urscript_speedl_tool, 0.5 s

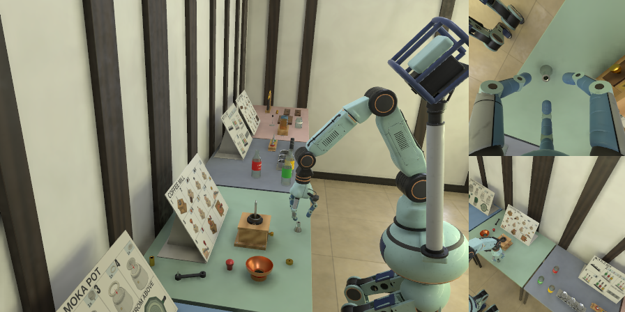R 294 772 1352, 0 100 0, -100 0 5, 58, tips 0 -37 147, 32 19 146, -33 18 146. Base. Camera 855, 1 36 93, 100 -3 0

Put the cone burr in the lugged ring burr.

speedl(in_tool([-0.001, -0.001, 0.017, -0.01, 0.00, -0.02]), a=5)
rq_move(160)
set_thumb([0.000, 0.011, 0.000])
set_index([-0.009, -0.005, 0.000])
set_middle([0.010, -0.006, 0.000])
set_base([0.000, 0.000, 0.000])
